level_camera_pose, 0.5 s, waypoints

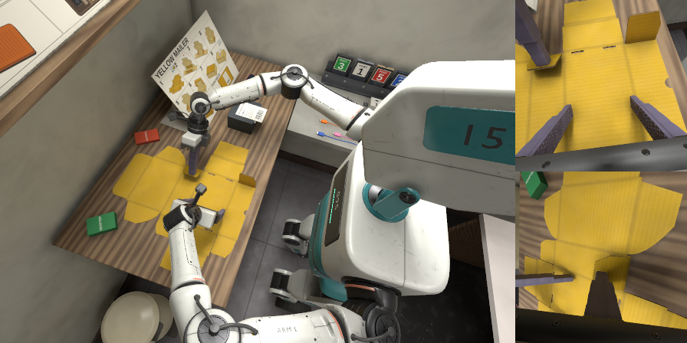R -165 831 430, -15 87 -47, 26 50 83, 0. L -104 855 300, 14 88 45, 95 0 -30, 108. Base. Camera 874, 8 88 47, 100 -9 0
R459708357485587453526550583000 L474714325514588545595500470108 B500500500

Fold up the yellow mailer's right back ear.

R459711358485587453527550583000 L473709323513589545596499472068
